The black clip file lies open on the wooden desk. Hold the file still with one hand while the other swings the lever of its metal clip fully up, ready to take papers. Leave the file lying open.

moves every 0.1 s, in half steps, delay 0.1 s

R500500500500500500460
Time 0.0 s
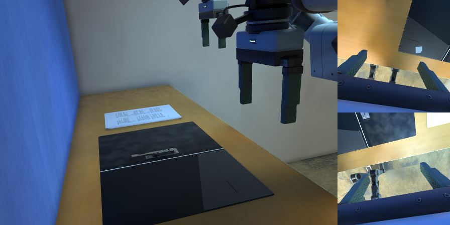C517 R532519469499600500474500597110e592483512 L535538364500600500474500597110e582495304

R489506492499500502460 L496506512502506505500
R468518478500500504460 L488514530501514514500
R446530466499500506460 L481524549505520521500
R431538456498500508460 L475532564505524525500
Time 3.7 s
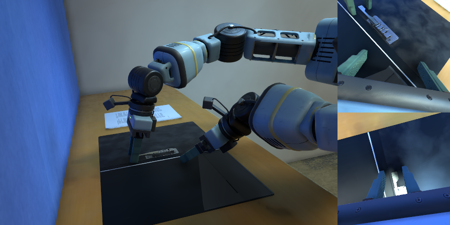C517 R467586425474596494475500597036e542516470 L509585429437562547560500580110e572539333

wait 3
R496502500
R495504502
R496504500
hold
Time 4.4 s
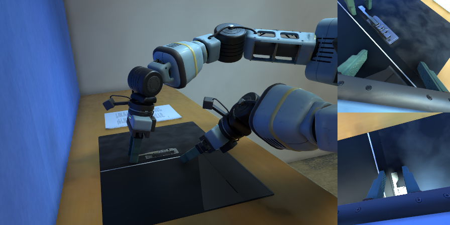C517 R466587425474596494475500597036e542517470 L509585429437562547560500580110e572539333

hold
R497502501500500500464
hold
hold
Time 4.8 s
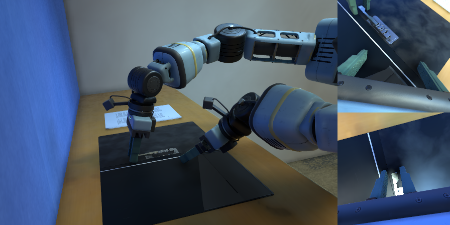C517 R466587425474596494475499597020e542517470 L509585429437562547560500580110e572539333

hold
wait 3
R498494499
R500486500
R504474502499502497500
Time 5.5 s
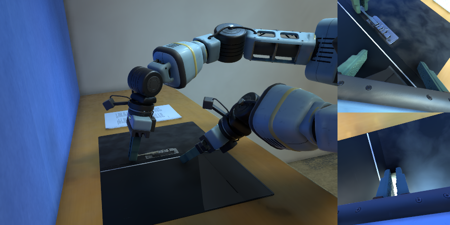C517 R466586425474596494475499597011e542516470 L509585429437562547560500580110e572539333

R510466503 L500532496
R518462505
R524458506500500496500
R534462509
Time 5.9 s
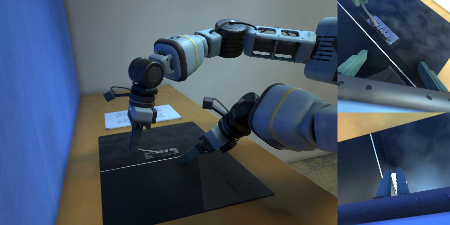C517 R468580426474596494475500597012e544513472 L509585429437562547560500580110e572539333

R537468511500500496500
R545476513501500494500
R547484514
R547496514503500495500
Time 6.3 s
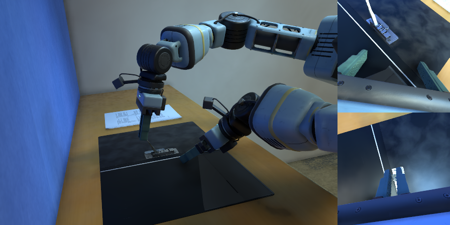C517 R476572428476597494476500597012e547507479 L509585429437562547560500580110e572539333

R543504512
R535510510
R527512508502498496500
R519512506
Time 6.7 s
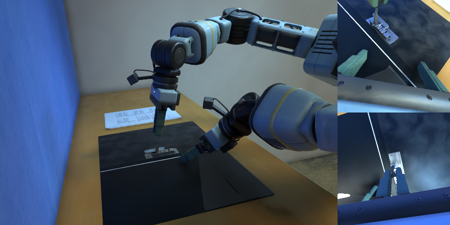C517 R486572430478597494476500597012e551505486 L509585429437562547560500580110e572539333

R512510504
hold
R500504500
hold
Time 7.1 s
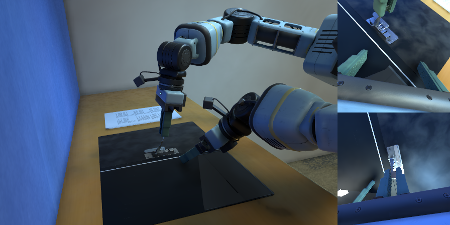C517 R489573431479598494475500597011e553505488 L509585429437562547559500580110e572539333

hold
R497500501500500500500
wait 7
R497502501500500500525
hold
hold
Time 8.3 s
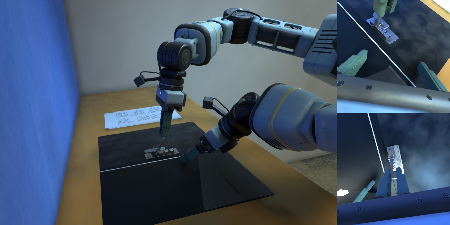C517 R489573431479598494475500597019e553505488 L509585429437562547559500580110e572539333

hold
R497504501500500500540
R500488500501500498540 L498516495
R504468502501502498540 L498492495
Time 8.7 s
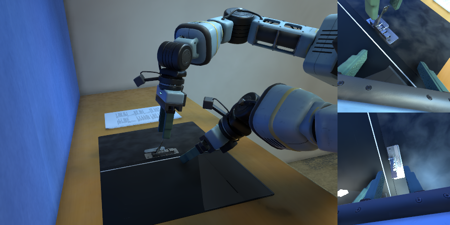C517 R489573431478597494475500597050e553505488 L509585429437562547559500580110e572539333

R512448507501502498540 L510468490
R524436515500500500531 L531444480
R531430526 L549440468e497456451
R535434537 L558444463e500456445
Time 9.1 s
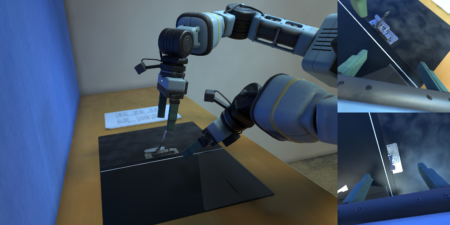C517 R492563433479598495475500597108e556500491 L512579426438565545559500581110e571535330

R533442545499500497500 L557450465e502464449
R533452545 L554458468e504472454
R527466539 L545468472e505476462
R520476531 L534478480
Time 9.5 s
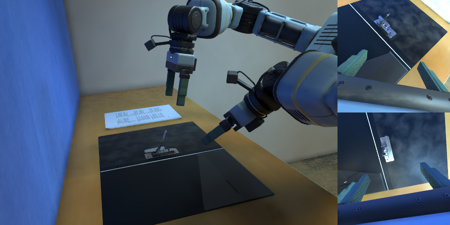C517 R499550442479598494475500597110e564498500 L524568419438565545559501581110e572527319

R511488517 L520488488
R503496506 L507496495
hold
hold
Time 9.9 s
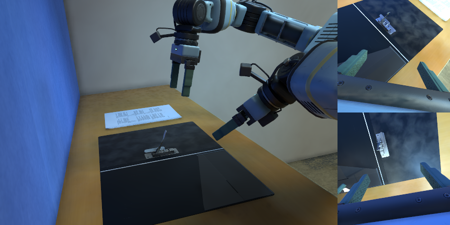C517 R502546446479598495475500597110e567498503 L529564416438565545559501581110e572524315

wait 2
R500500500
hold
R503500499
hold
R500500500
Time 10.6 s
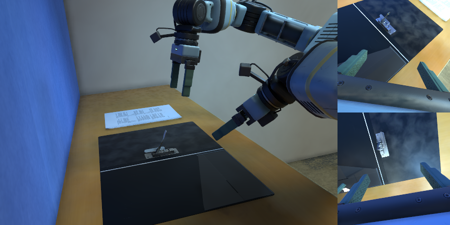C517 R503546446480598495475500597110e567498503 L529564416438565545559501581110e572524315

hold
hold
hold
hold
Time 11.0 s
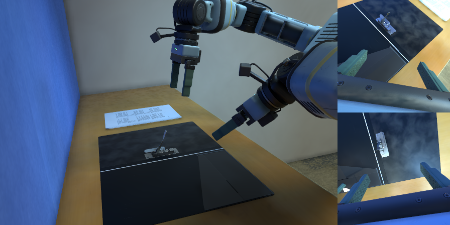C517 R502546446480598495475500597110e567498503 L529564416438565545559501581110e572524315

hold
hold
hold
hold
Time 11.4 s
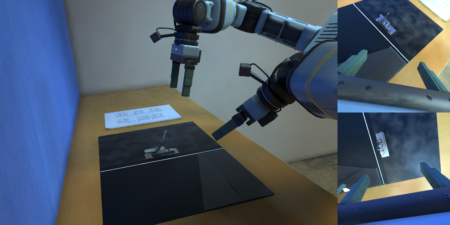C517 R502546446480598495475500597110e567498503 L529564416438565545559501581110e572524315

done
